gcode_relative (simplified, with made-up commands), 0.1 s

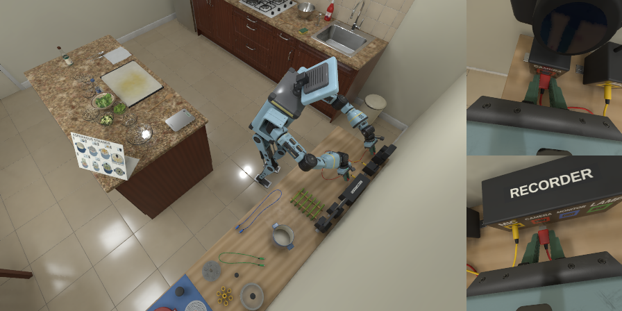R 653 -153 55, 57 -14 -81, -24 -97 0, 20. L 759 190 50, 61 -15 -78, -25 -97 0, 20. Base. Camera 351 -1237 1643, -29 43 -85, 85 53 -2

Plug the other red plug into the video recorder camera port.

T1 G91 G1 X0.0 Y0.0 Z0.0 A0.0 B0.0 C0.0 S0.2
T2 G91 G1 X3.0 Y-0.7 Z-0.4 A0.0 B0.0 C0.0 S0.1
M100 (base) -0.3 0.1 0.0
